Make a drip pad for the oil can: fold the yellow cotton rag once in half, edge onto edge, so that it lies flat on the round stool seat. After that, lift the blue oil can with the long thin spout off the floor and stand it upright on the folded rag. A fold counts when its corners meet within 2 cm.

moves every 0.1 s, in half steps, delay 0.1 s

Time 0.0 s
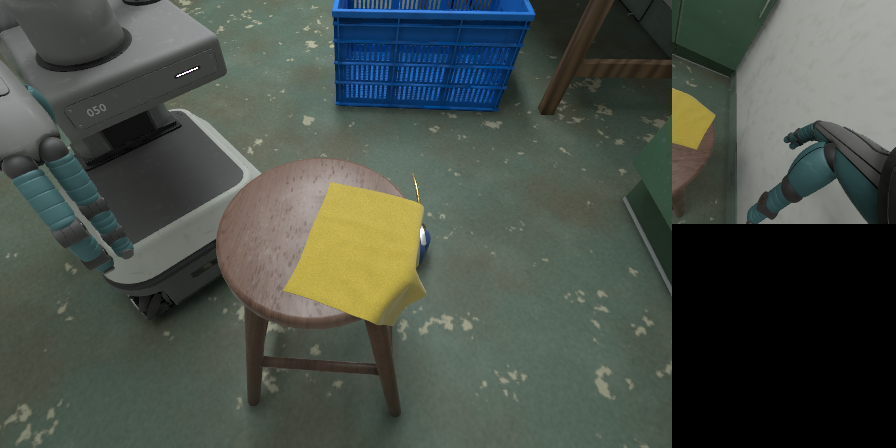C553 R458549292500600500566500425080t513490603i518589604m503590605e416477381

hold
R508504510t500506501i500494501m500494500
R521512527502502501500t500511501i500489501m500488500
R539524552502506501500t500511501i500488501m500488500
R556536574503508502500t500512500i500489500m500488500
R568542591503510502500t500511500i500489500m500488500
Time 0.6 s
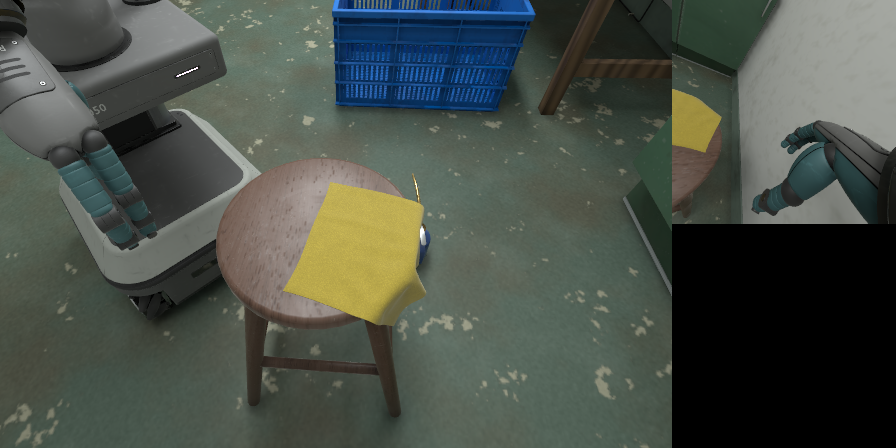C553 R462552298500600501564501423065t513500605i518577606m503578605e416476383

R576548603505512503500t500511500i500490500m500489500
R580550607505512503500t500506500i500497500m500498500
R581550608505512503500t501517498i500490499m500495499
R580554607505512503500t500502500i500498500m500498500
R578558606505512503500t501509499i500491499m500494499e562526564
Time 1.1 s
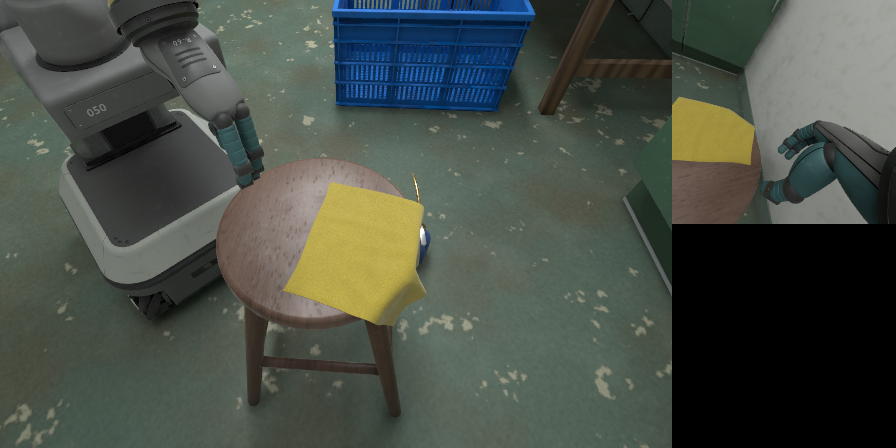C553 R479563321497600504557505418036t513517604i518564605m503567605e421476393

R576564603505512503500t500495500i500503500m500499500e568536565
R573570599505512503500e570544566
R564574586503510502500e564548556
R554576573503508502500e559548545
R539568555504506500500e546544533
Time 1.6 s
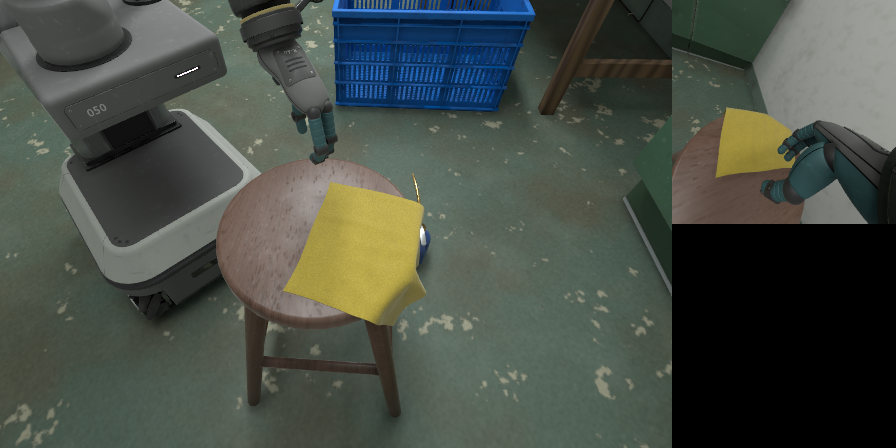C553 R494578343495600507550509414039t513514604i518566605m503565605e435484407

R530558539e536538522
R517540522503504499500e523526512
hold
R501506503
hold
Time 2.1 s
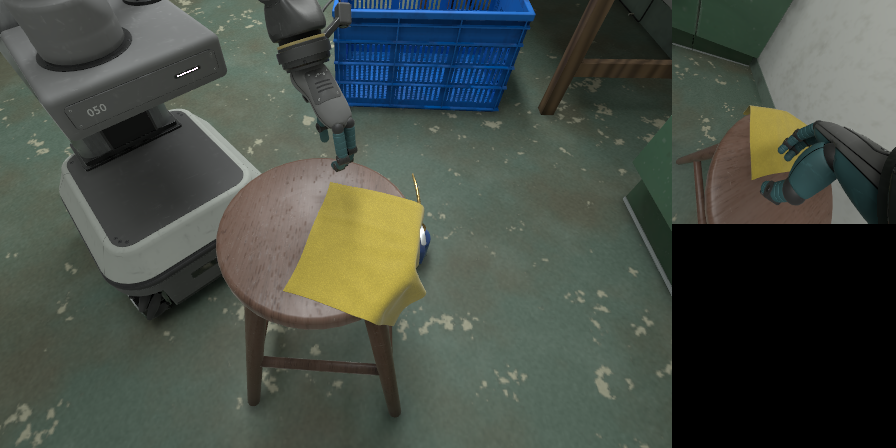C553 R500588350495599509547511412039t513513604i518566605m503565605e443491412

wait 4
R499498497
hold
hold
hold
R498516499
R498534499
R498552499
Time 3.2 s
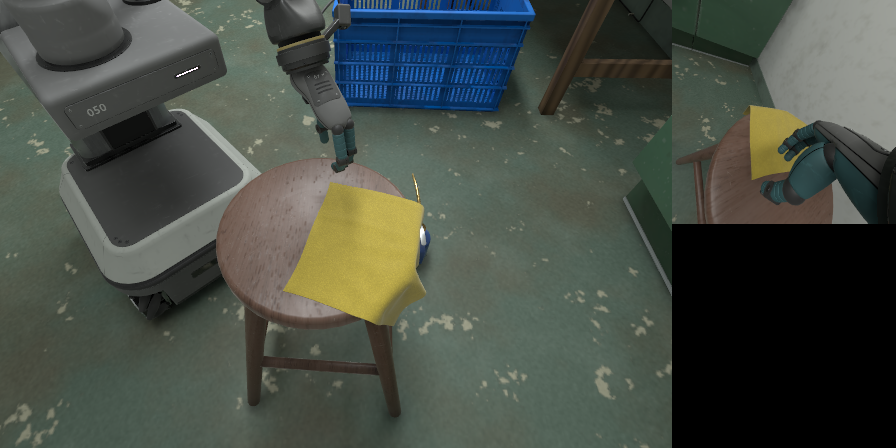C553 R499589350495599509547511412039t513513604i518566605m503565605e443491412

R500556500
R500548500
R500536500
R498520499
hold
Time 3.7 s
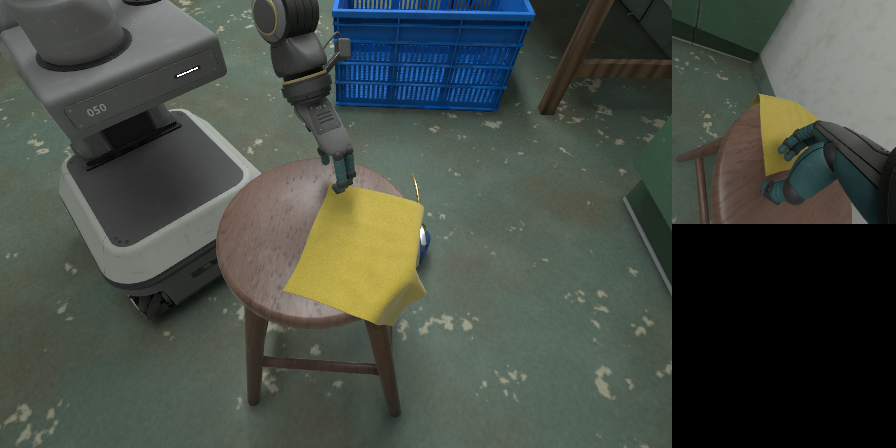C553 R499599350495599509547511412039t513513604i518566605m503565605e448496409

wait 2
R501500498
Re504508512
hold
Re508518529
Re508520533
